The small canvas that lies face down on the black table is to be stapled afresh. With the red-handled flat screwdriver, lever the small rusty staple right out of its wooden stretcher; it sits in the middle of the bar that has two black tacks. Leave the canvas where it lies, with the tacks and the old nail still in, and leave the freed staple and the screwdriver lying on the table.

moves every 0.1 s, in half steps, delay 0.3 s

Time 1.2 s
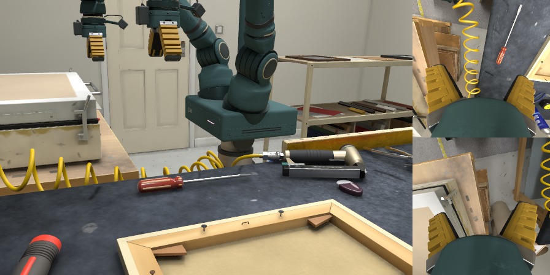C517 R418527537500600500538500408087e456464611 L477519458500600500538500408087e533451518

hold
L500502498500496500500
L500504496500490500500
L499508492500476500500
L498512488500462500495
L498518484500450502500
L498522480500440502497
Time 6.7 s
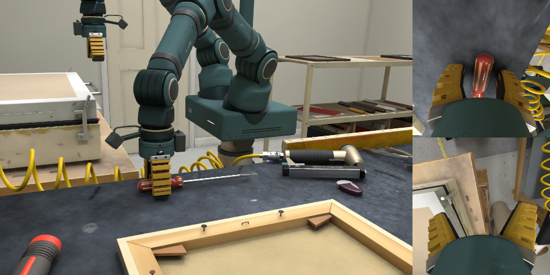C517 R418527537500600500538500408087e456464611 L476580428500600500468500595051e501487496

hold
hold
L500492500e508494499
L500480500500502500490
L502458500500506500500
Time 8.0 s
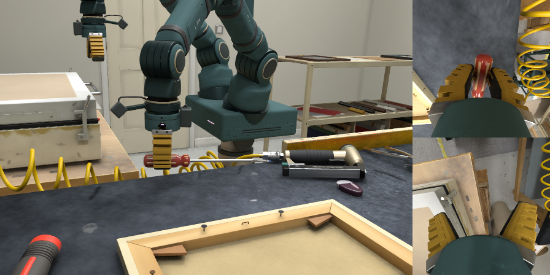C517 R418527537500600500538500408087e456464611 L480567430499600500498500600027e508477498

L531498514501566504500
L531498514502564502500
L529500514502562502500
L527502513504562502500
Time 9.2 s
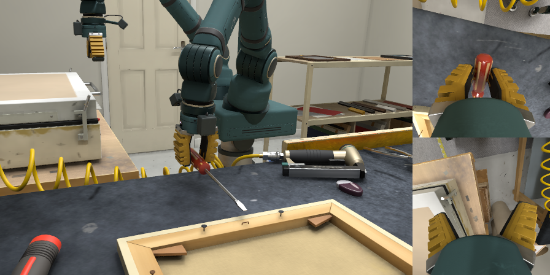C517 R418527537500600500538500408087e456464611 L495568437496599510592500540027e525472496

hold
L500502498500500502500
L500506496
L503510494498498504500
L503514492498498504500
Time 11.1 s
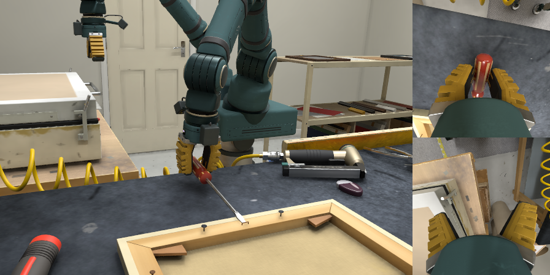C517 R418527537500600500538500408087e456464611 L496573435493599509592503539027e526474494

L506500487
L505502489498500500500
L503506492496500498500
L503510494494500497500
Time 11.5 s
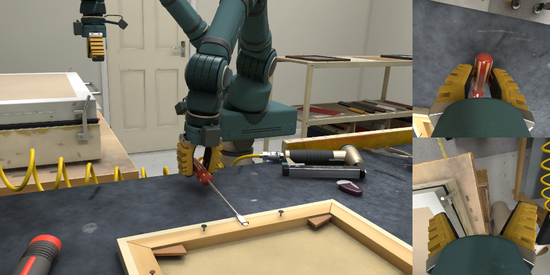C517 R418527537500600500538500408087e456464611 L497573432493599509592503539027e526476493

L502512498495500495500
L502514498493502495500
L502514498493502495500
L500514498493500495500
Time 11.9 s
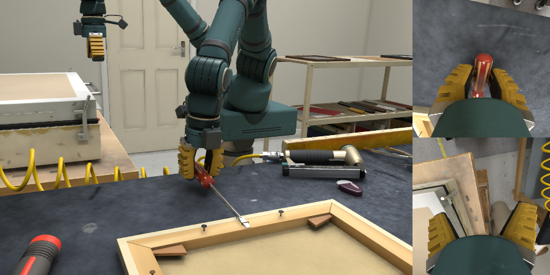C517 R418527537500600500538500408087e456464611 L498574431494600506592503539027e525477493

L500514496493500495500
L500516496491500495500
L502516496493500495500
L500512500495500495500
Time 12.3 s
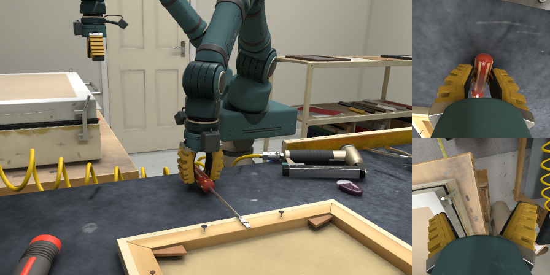C517 R418527537500600500538500408087e456464611 L498577431498600501592502539027e524477493

L500506500
L500504500498500498500
hold
hold
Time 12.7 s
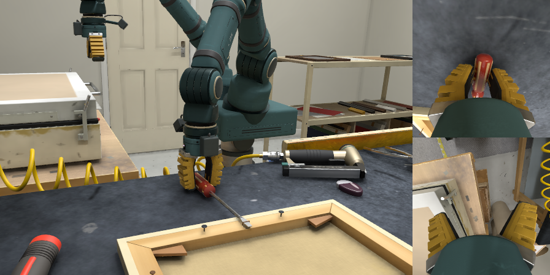C517 R418527537500600500538500408087e456464611 L498579430501600496592501538027e521477493

L500500500498500500500
L500498500
L500496500496500498500
L500494500496500498500
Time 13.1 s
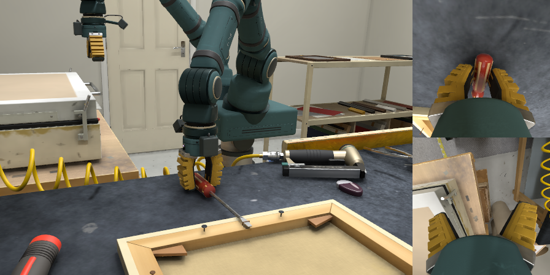C517 R418527537500600500538500408087e456464611 L498579430502600496592500538027e521477494

hold
hold
hold
L500498500
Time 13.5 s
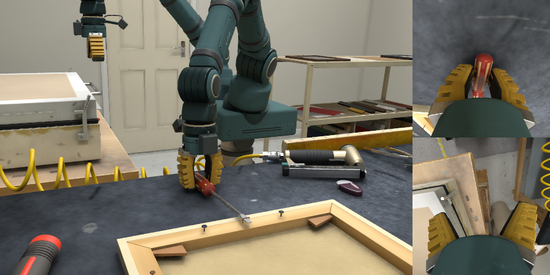C517 R418527537500600500538500408087e456464611 L498579430503600493592500538027e520476494

L500494500
L500490502498506500500
L501488506498512500500
L503488510498522500500
L502490512500532500500
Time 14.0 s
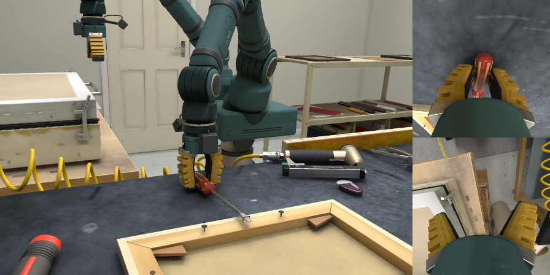C517 R418527537500600500538500408087e456464611 L498578430503600493592500538027e520476495

L504494517500538502500
L504496517500542502500
L506498519500542502500
L504500519500542502500
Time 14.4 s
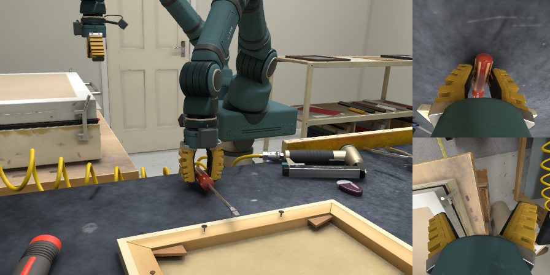C517 R418527537500600500538500408087e456464611 L498576432502600492597500524027e522473496

L504500517502542502500
L504500519502542500500e526496499
L506498515506532499500
L504500513512524498500
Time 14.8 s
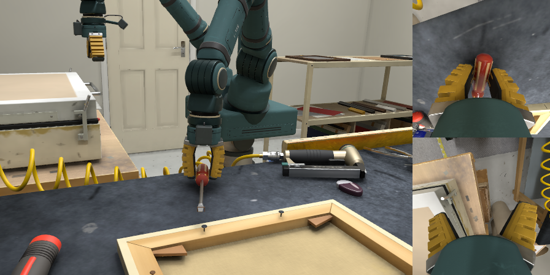C517 R418527537500600500538500408087e456464611 L499576436498600492600502495027e527471497

L503500508519514496500
L501502506521504495500
L500498502519500494500
L498496498515500496500
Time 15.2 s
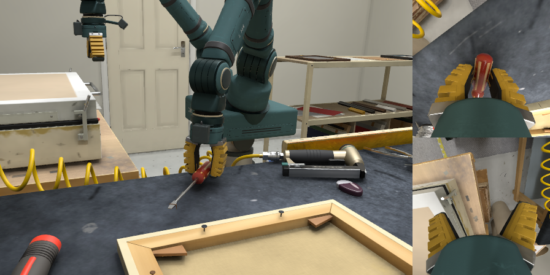C517 R418527537500600500538500408087e456464611 L500576439497600497596502471027e531471496

L499494494513500496500
L499492494511500495500
L497488496513500496500
L497478496515500496500
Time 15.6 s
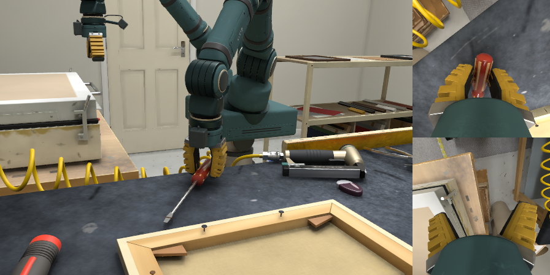C517 R418527537500600500538500408087e456464611 L500576440500599510595503469027e530474494

L499470496517500494500
L500466498519500494500
L501470506517500496500
L503476510512500498500
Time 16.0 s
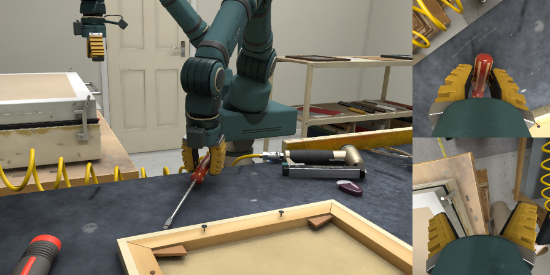C517 R418527537500600500538500408087e456464611 L500573439504598519595502470027e529477492

L504484515506500497500
L506490517
L504496515502500498500
L503498508
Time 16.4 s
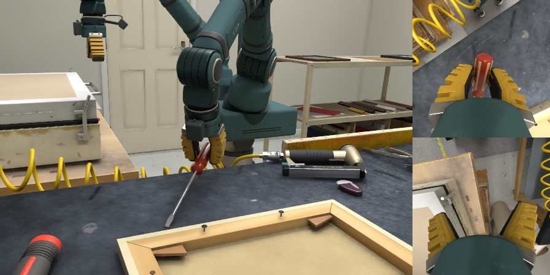C517 R418527537500600500538500408087e456464611 L500567439507595530595503470027e528478491

hold
hold
hold
L502504502496500501500
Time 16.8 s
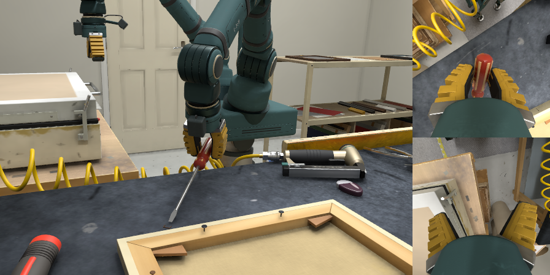C517 R418527537500600500538500408087e456464611 L501566442508595532595502470027e529477492

L501510504492500503500
L503522506485500504500
L503532508479500505500
L502544512471500506500
L504548513467500508500
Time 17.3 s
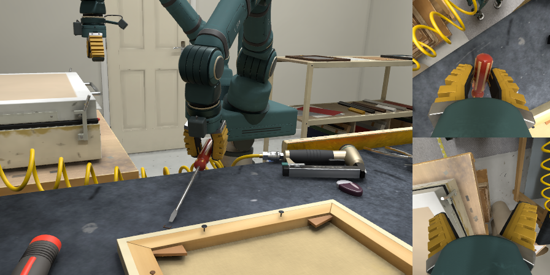C517 R418527537500600500538500408087e456464611 L501567442507595529595502470027e529476493

L505540511471500506500
L503528508479500505500
L500516504490500503500
L501510504494500501510
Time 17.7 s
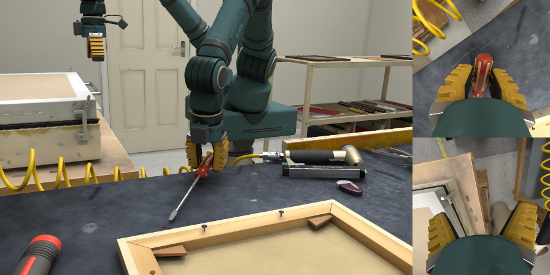C517 R418527537500600500538500408087e456464611 L502575445503599512595501470027e530472496

L500504502498500500503
hold
L500500500500500500500
hold
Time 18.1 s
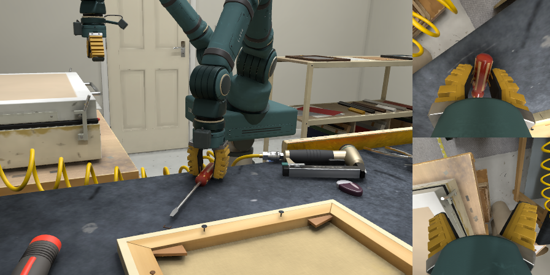C517 R418527537500600500538500408087e456464611 L502580446500600501595500469027e530470497

hold
hold
hold
L500500500500500500496
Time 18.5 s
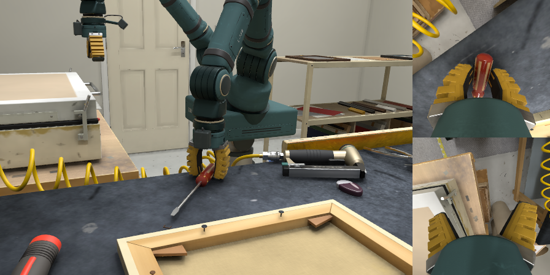C517 R418527537500600500538500408087e456464611 L502580446500600501595500469029e530470497

hold
hold
L500500500500500500520
hold
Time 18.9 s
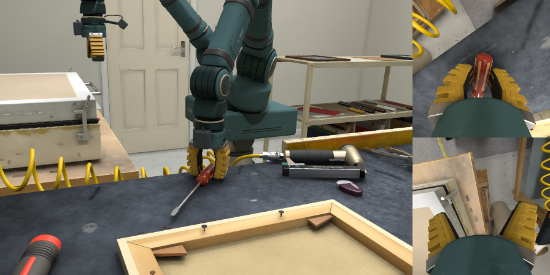C517 R418527537500600500538500408087e456464611 L502580446500600501595500469029e530470497

hold
hold
hold
hold
L500494500
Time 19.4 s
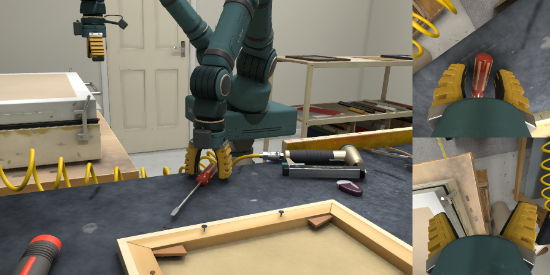C517 R418527537500600500538500408087e456464611 L502580446500600501595500469050e531470497

L500486500
L500468500500500500514
L500444500
L500418500500500500526
L500396500
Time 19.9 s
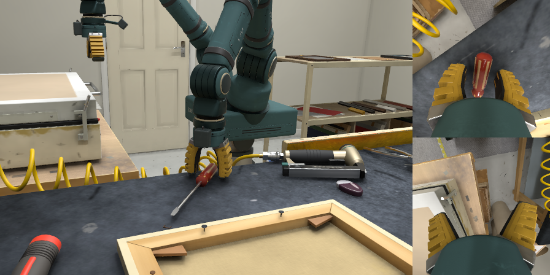C517 R418527537500600500538500408087e456464611 L502578446500600501595500469050e531469498

L498390500498500500511
L500398500
L500420500500500500503
L500448500
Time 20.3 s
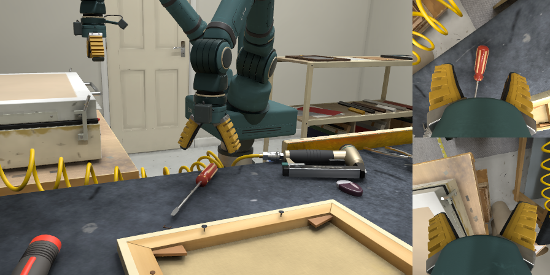C517 R418527537500600500538500408087e456464611 L503563446500600501595500469076e534462504

L500472500
hold
hold
hold
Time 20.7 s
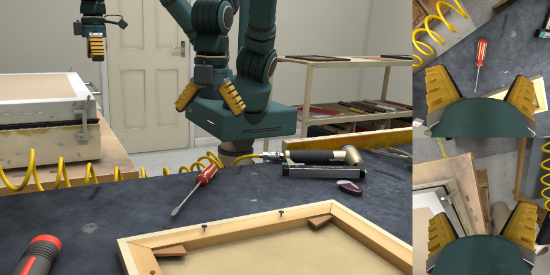C517 R418527537500600500538500408087e456464611 L502546446500600500595500469087e538456511

hold
hold
hold
hold
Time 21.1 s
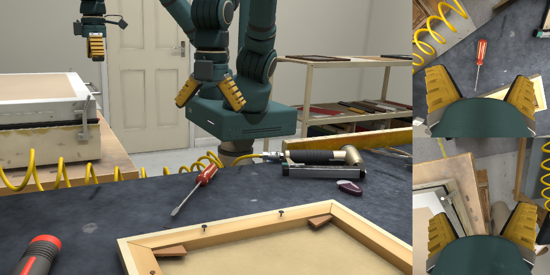C517 R418527537500600500538500408087e456464611 L502544446500600500595500469087e538456511

hold
hold
hold
hold
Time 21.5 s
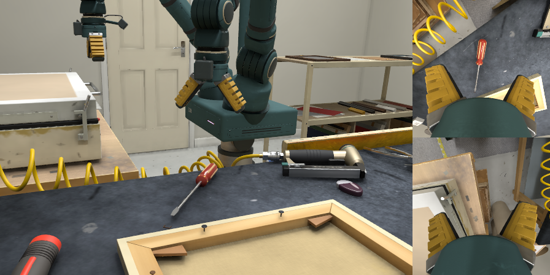C517 R418527537500600500538500408087e456464611 L502545446500600500595500469087e538456511

hold
hold
hold
hold
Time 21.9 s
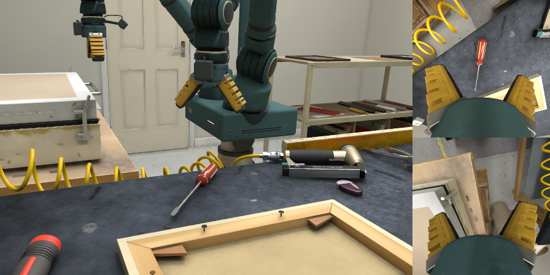C517 R418527537500600500538500408087e456464611 L502545446500600500595500469087e538456511

done
